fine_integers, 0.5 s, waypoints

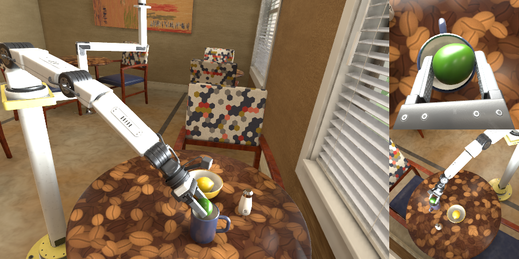R 815 308 855, 61 41 -67, 67 -73 16, 48. Camera 1173 -41 1308, -70 58 -41, 61 79 7
81461,30818,85471,-25195,-10786,-11914,4805

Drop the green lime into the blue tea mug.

81451,30815,84644,-25186,-10774,-11927,5886
